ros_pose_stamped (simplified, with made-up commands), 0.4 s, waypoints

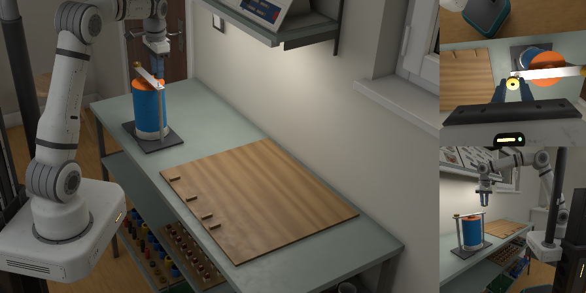R 155 544 299, 0 0 -100, -70 71 0, 27. Base. Camera 764 -1030 1099, -20 81 -54, 97 25 0
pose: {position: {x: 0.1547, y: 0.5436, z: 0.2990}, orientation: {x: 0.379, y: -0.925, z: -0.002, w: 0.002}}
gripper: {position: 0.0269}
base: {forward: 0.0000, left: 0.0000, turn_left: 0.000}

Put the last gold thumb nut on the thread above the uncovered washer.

pose: {position: {x: 0.1499, y: 0.5557, z: 0.2811}, orientation: {x: 0.380, y: -0.925, z: -0.004, w: 0.002}}
gripper: {position: 0.0000}
base: {forward: 0.0000, left: 0.0001, turn_left: 0.000}
